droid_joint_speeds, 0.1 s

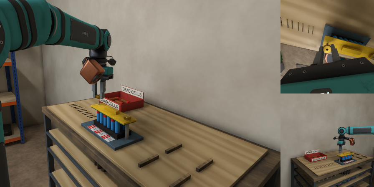R joints -1 -5 101 0 84 -169, 602 7 142, 0 0 -100, -17 -98 0, 24. Base. Camera -169 -297 377, 95 16 -26, 18 -98 5

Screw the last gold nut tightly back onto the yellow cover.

[0.01, 0.00, 0.04, 0.00, -0.04, -0.01, 0.87, 0.000, 0.000, 0.00]
